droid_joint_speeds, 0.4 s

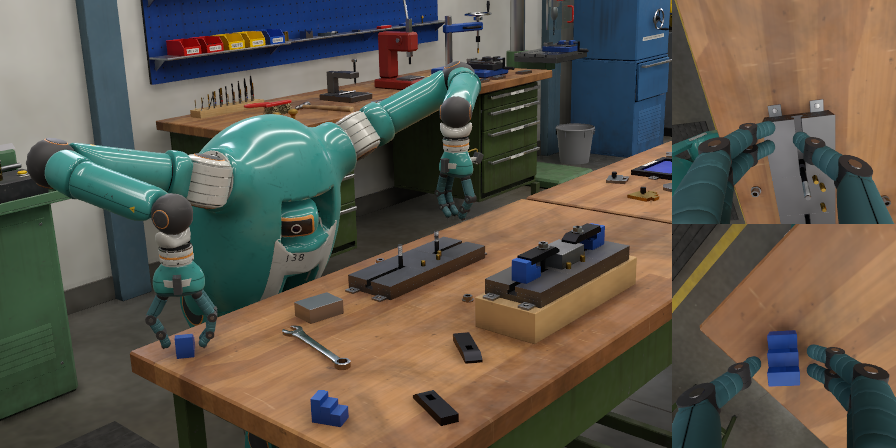R joints 110 130 -95 126 101 -76 -33, 312 -478 32, -1 -1 -100, 63 78 -1, 50, tips 0 -34 146, 12 33 146, -12 33 146. L joints 149 100 -112 135 -71 82 49, 359 277 98, -1 0 -100, 98 -18 -1, 19, tips 0 18 146, 12 -18 147, -12 -17 146. Torso joints 383. Base. Camera 1550 -1306 665, -68 68 -28, 71 70 -5

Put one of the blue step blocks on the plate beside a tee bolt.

[-0.01, -0.01, -0.02, 0.00, -0.01, 0.03, 0.00, 0.67, 0.000, 0.013, 0.000, 0.000, -0.012, 0.000, 0.000, -0.011, 0.000, 0.00, 0.00, 0.00, 0.00, 0.00, 0.00, 0.00, 0.85, 0.000, 0.000, 0.000, 0.000, 0.000, 0.000, 0.000, 0.000, 0.000, 0.000, 0.000, 0.000, 0.000]
